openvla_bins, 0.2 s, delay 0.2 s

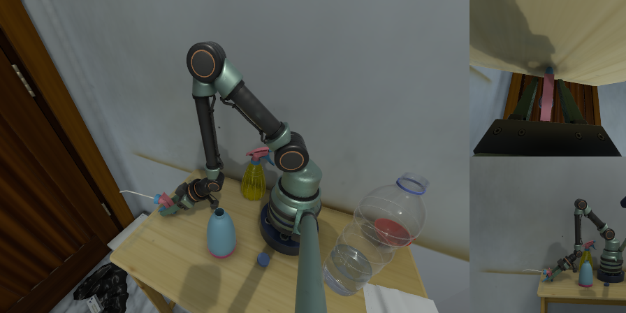R -233 175 613, -77 45 46, -15 57 -81, 40. Camera 524, 0 -82 -57

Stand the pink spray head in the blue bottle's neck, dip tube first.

128 128 128 128 128 128 0
